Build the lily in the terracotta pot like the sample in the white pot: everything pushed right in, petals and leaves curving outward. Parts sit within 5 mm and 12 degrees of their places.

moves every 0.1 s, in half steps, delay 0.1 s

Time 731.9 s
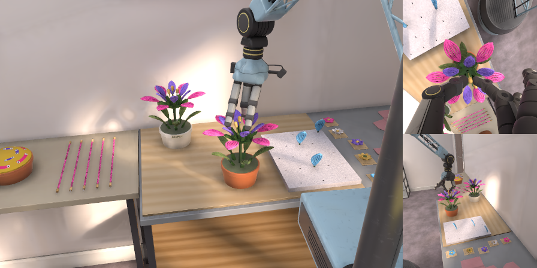C531 R529651528494599491464490407007t500485676i530615664m500515678r470613666e581510459

hold
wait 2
R500504500
R498508499
R498508499
R499508502
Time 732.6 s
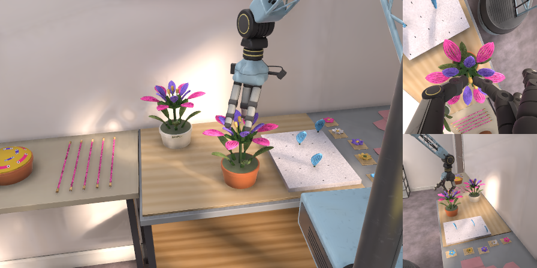C531 R529652528494599491464490407007t500485676i530615664m500515678r470613666e581510459

R499508502
R500508500
R498504499
R498502499
R500504500
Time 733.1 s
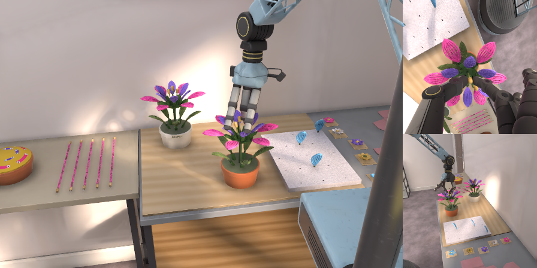C531 R528653528494599491464490407007t500485676i530615664m500515678r470613666e581511460

R502506501
R502504501
R500502500
hold
hold
R500500500
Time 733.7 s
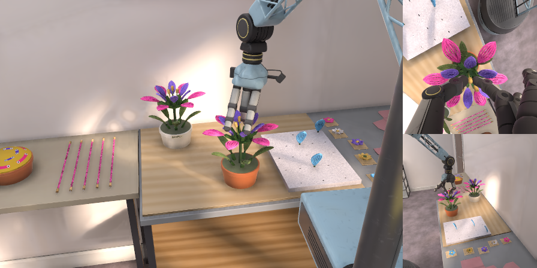C531 R528655528494599491464490407007t500485676i530615664m500515678r470613666e580511461

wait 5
R499506502
R497514501
R497518501
R498514499
hold
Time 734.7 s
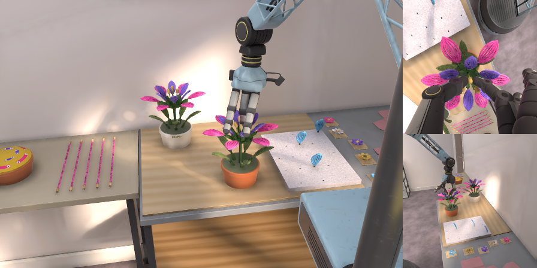C531 R528657529494599491464490407007t500485676i530615664m500515678r470613666e580513462

hold
hold
R502502501t500501500m500499499r500503498
Rt500499500m500499500r500501500
Rm500501500
hold
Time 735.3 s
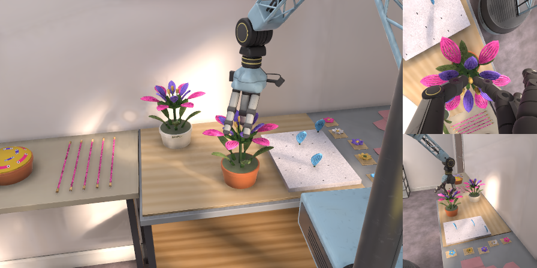C531 R528658529494599491464490407007t500485676i530615664m500515678r470614666e580513463

Rt500499500m500501500r500498501
Rt500498500m500502500r500497502
Rt500494500i500501500m500505500r500498502
Rt500493500i500505496m500506500r500506496
Ri500506495m500504500r500510492
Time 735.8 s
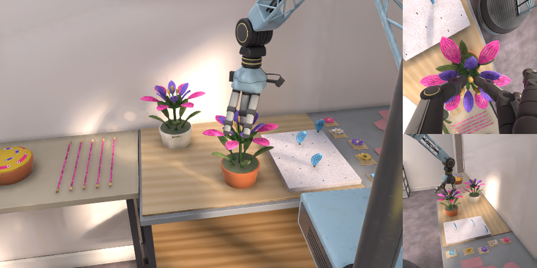C531 R528658529494599491464490407012t500482676i530616664m500518678r470612667e580513463

Ri500506495
Ri500505495
Ri500503497r500505496
R500498500i500502498
R500494500
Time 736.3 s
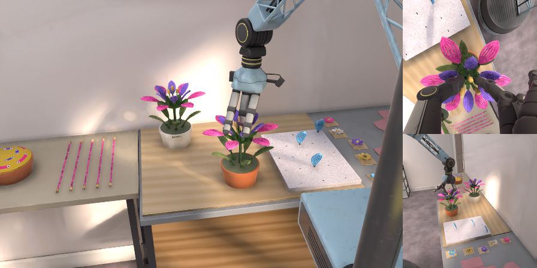C531 R528658529494599491464490407022t500477676i530623658m500522678r470619662e580513463

R501488498r500505496
R503484499
R503480497
R503478499
R503480499
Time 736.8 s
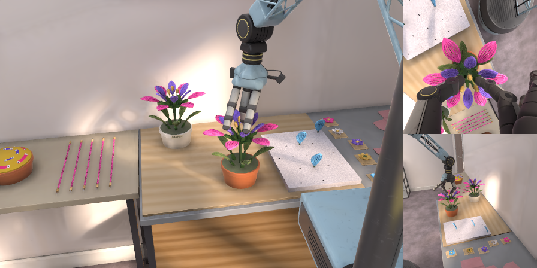C531 R528654528494599491464490407022t500477676i530625657m500522678r470624657e580512461

R502488501
R502494501
R500498500
hold
hold
hold
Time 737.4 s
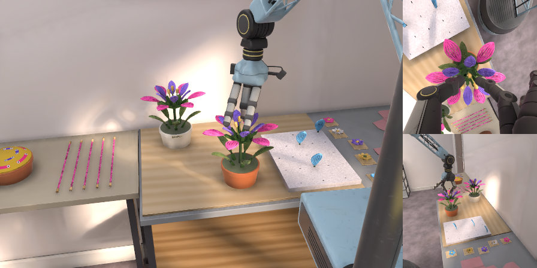C531 R529652529494599491464490407022t500477676i530625657m500522678r470625657e581510460

R501476498502500496500t500496500m500503500
R499450497500500489500t500493500m500507500
R483424499500498476500t500490500m500510500e471488476
R467412505499498462500t500488500m500512500e448502484
R464410508501498463500t500488500m500512500
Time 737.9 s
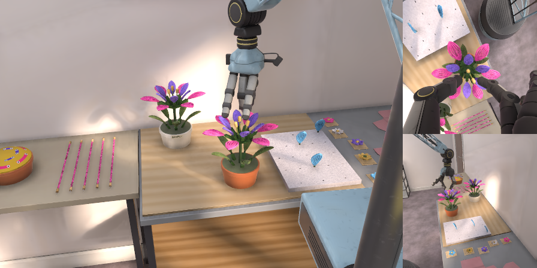C531 R528643528502600492464493407032t500471676i530625657m500527678r470625657e579508456

R474416504501500472500t500487500m500512500
R490434502500500485500t500488500m500511500
R497456501499500493500m500508500
R499480502
hold
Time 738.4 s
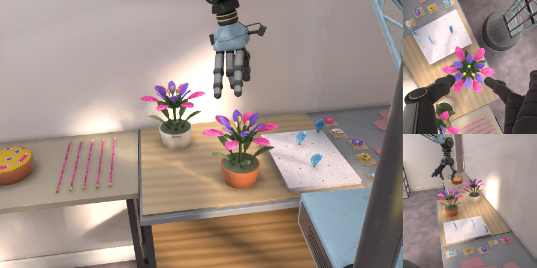C531 R523623529522597492464500407066t500454676i530625657m500544678r470625657e571507452

hold
hold
hold
hold
hold
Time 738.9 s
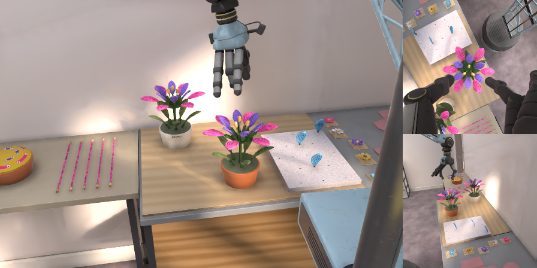C531 R523623529522597492464500407069t500453676i530625657m500545678r470625657e571507452

hold
hold
hold
hold
hold
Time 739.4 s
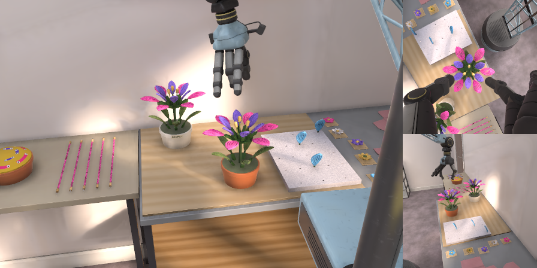C531 R523623529522597492464500407069t500453676i530625657m500545678r470625657e571507452

done
